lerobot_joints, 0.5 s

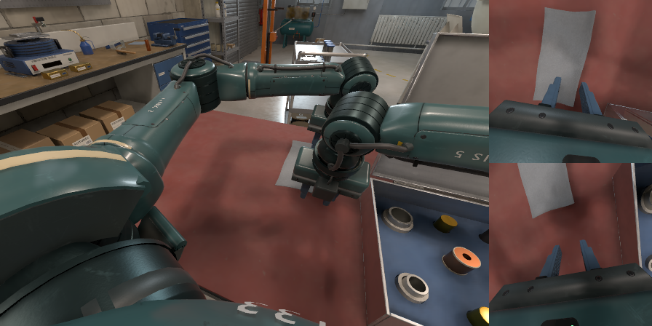R joints 109 -4 -100 94 -87 71 -103, 394 137 98, 25 14 -96, 36 -93 -4, 36. L joints 96 35 -91 86 79 -92 70, 561 204 97, 21 16 -96, 35 -93 -8, 36. Torso joints 280. Base. Head 43 40. Camera 91 58 418, 56 52 -64, 68 -73 0
{"right_j1.pos": 109.1, "right_j2.pos": -4.0, "right_j3.pos": -100.0, "right_j4.pos": 93.5, "right_j5.pos": -87.3, "right_j6.pos": 71.4, "right_j7.pos": -102.6, "right_grip.pos": 33, "left_j1.pos": 96.1, "left_j2.pos": 35.1, "left_j3.pos": -91.5, "left_j4.pos": 86.1, "left_j5.pos": 79.5, "left_j6.pos": -91.9, "left_j7.pos": 70.4, "left_grip.pos": 33, "t1.pos": 280.2, "forward.pos": 0.0, "left.pos": 0.0, "turn_left.pos": 0.0, "pan.pos": 43.1, "tilt.pos": 40.0}

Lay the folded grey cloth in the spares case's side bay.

{"right_j1.pos": 102.4, "right_j2.pos": -9.5, "right_j3.pos": -103.0, "right_j4.pos": 72.9, "right_j5.pos": -88.4, "right_j6.pos": 69.4, "right_j7.pos": -117.4, "right_grip.pos": 33, "left_j1.pos": 93.1, "left_j2.pos": 24.6, "left_j3.pos": -93.5, "left_j4.pos": 59.3, "left_j5.pos": 78.7, "left_j6.pos": -84.6, "left_j7.pos": 55.3, "left_grip.pos": 33, "t1.pos": 279.2, "forward.pos": 0.0, "left.pos": 0.0, "turn_left.pos": 0.0, "pan.pos": 43.0, "tilt.pos": 40.0}
